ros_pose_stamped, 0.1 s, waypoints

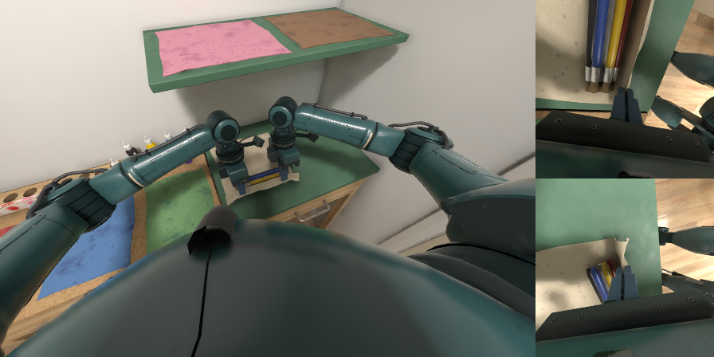R 425 -143 846, -20 -1 -98, -97 -17 20, 2. L 403 -4 847, -19 -6 -98, -97 -17 20, 2. Base. Head -13 54. Camera 100 -16 1309, 57 -13 -81, -22 -97 0
right_pose: {position: {x: 0.4250, y: -0.1425, z: 0.8455}, orientation: {x: 0.762, y: -0.640, z: -0.072, w: 0.070}}
right_gripper: {position: 0.0023}
left_pose: {position: {x: 0.4025, y: -0.0042, z: 0.8468}, orientation: {x: 0.762, y: -0.639, z: -0.054, w: 0.084}}
left_gripper: {position: 0.0023}
base: {forward: 0.0000, left: 0.0000, turn_left: 0.000}
head: {pan: -0.226, tilt: 0.945}

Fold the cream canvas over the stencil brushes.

right_pose: {position: {x: 0.4406, y: -0.1398, z: 0.8485}, orientation: {x: 0.757, y: -0.634, z: -0.114, w: 0.110}}
right_gripper: {position: 0.0031}
left_pose: {position: {x: 0.4176, y: -0.0006, z: 0.8492}, orientation: {x: 0.759, y: -0.631, z: -0.084, w: 0.134}}
left_gripper: {position: 0.0031}
